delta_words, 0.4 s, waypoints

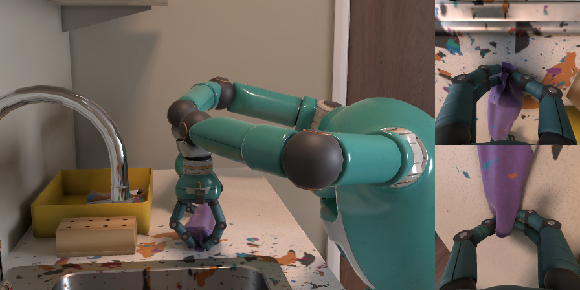R -38 393 1265, 19 98 0, -98 19 -1, 18, tips 0 -18 144, 12 17 146, -12 18 146. L -41 397 1044, 0 100 0, -100 0 -4, 16, tips 0 16 142, 12 -18 144, -12 -18 144. Base. Camera 412, 0 18 98, 100 1 0

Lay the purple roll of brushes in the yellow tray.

R down 3 away 1 tipaway 0 close 13t500507499i500494499m500494500 L down 2 tipaway 0 close 5t500499502i500503501m500503501 B500500500
